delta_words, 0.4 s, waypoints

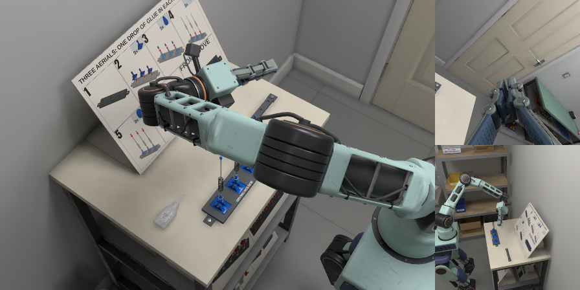R 105 807 734, 78 26 56, 42 -89 -17, 5. Base. Camera 1084, 0 83 55, 100 0 0

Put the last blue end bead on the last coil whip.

R right 11 up 38 near 61 tipnear 10 ccw 14 tipright 26 close 5 B500500500
